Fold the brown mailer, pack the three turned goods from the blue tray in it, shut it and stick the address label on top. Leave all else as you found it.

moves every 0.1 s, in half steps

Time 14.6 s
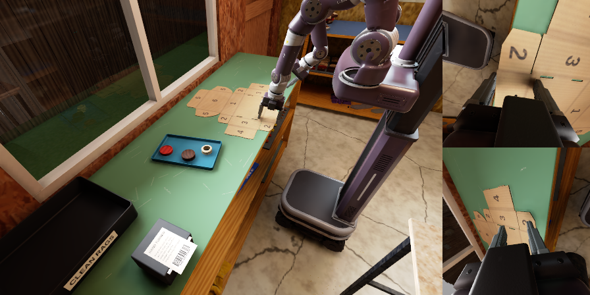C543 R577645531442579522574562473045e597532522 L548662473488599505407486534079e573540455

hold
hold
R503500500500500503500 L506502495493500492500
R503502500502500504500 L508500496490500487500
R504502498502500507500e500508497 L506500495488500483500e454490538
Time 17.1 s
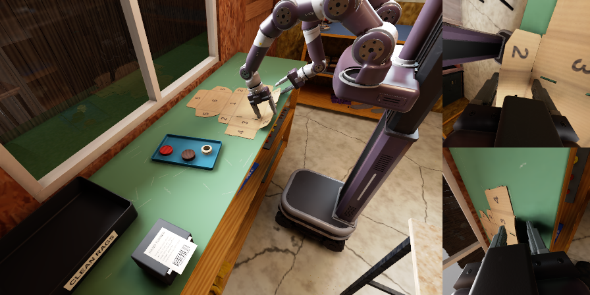C543 R572655533430567525563574477045e594550524 L547656473541589481416545529072e553546464

hold
hold
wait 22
R500500500500500503460
R500500503502498504460
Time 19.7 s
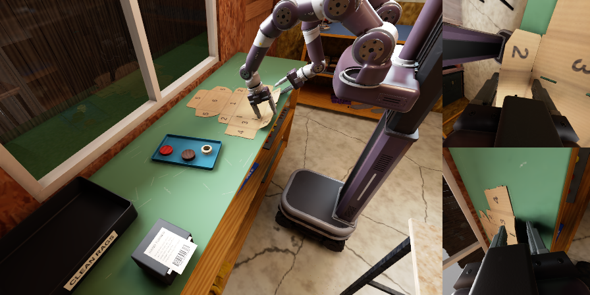C543 R572655533430567525562575477030e594551524 L547656473541589481416545529072e553546464

R500500503502498504470
hold
hold
hold
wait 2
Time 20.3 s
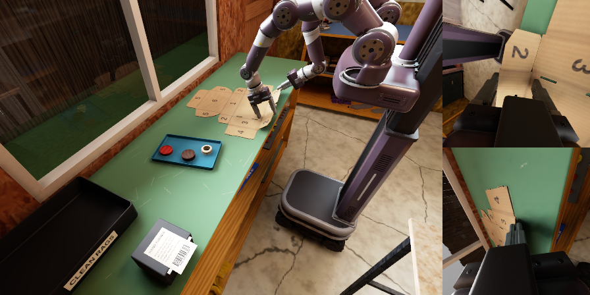C543 R572655533428565525561576478002e594552525 L547656473541589481416545529072e553546464

R500500500500500500505 L502496497501500498518
L500484497503500502500
L489464501506500509500
R504498498501498498505 L476450502508500516500
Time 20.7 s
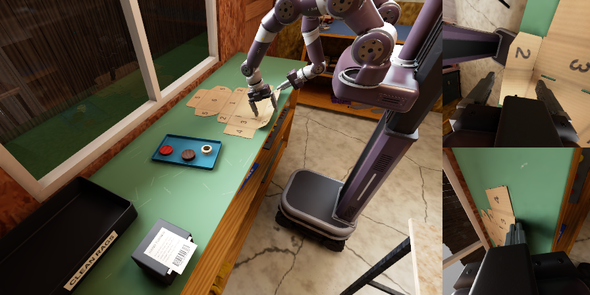C543 R571655533428565526561576478002e594552525 L546653473538591484414541530090e554541462

R502498497 L463432499513500525500
R502498497500500497500 L454430488516498532500
R501498498498500493500 L460452454514498534500
R500498500494500488500 L472480425514500534500
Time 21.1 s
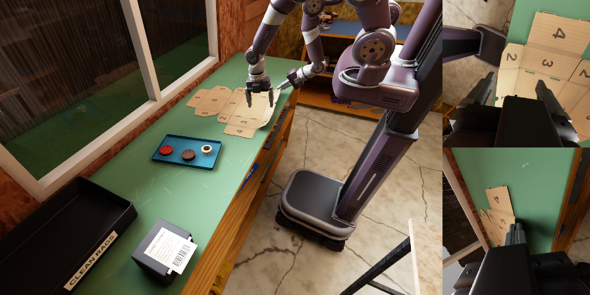C543 R571655533430567525563575478002e594551524 L537640467514599495407514533090e559525454

R494496501489500474500 L484498419511500529500
R490492503485500463500 L491504433506500522500
R489490504484500458500 L496504459503500512500
R491490506482500454500 L501502483
